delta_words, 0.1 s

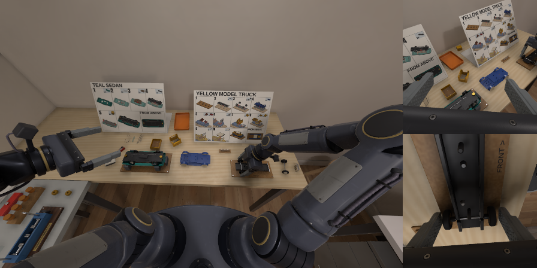R 209 667 321, -35 94 1, -3 0 -100, 86. L -296 352 251, 56 44 70, 73 13 -67, 110. Base. Camera 1496, 0 78 63, 100 0 0

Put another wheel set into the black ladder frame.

R right 0 tipaway 0 L tipaway 0 B500500500
